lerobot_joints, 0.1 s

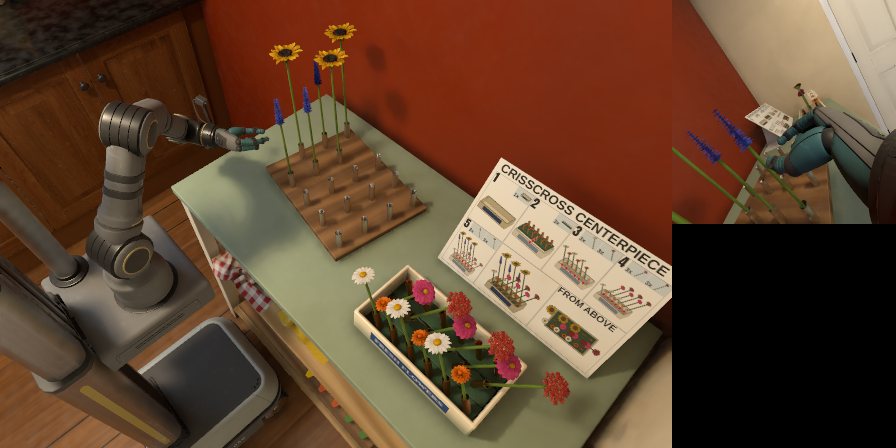R joints -12 26 29 117 88 -103 41, 480 59 212, 92 -36 -13, -34 -93 13, 12, tips 12 22 105, 13 56 106, 5 36 62. Torso joints 541. Base. Camera 44 -695 1017, 39 43 -81, 74 -68 -1
{"j1.pos": -11.9, "j2.pos": 26.3, "j3.pos": 29.3, "j4.pos": 117.2, "j5.pos": 88.1, "j6.pos": -102.6, "j7.pos": 40.6, "grip.pos": 14, "thumb_x.pos": 12.5, "thumb_y.pos": 22.2, "thumb_z.pos": 104.8, "index_x.pos": 12.8, "index_y.pos": 56.4, "index_z.pos": 105.7, "middle_x.pos": 5.3, "middle_y.pos": 36.2, "middle_z.pos": 62.0, "t1.pos": 541.2, "forward.pos": 0.0, "left.pos": 0.0, "turn_left.pos": 0.0}

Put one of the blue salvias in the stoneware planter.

{"j1.pos": -11.8, "j2.pos": 26.7, "j3.pos": 29.1, "j4.pos": 116.5, "j5.pos": 87.7, "j6.pos": -102.4, "j7.pos": 40.3, "grip.pos": 14, "thumb_x.pos": 12.6, "thumb_y.pos": 22.0, "thumb_z.pos": 104.8, "index_x.pos": 12.6, "index_y.pos": 56.3, "index_z.pos": 105.7, "middle_x.pos": 5.2, "middle_y.pos": 36.3, "middle_z.pos": 61.4, "t1.pos": 541.2, "forward.pos": 0.0, "left.pos": 0.2, "turn_left.pos": 0.0}
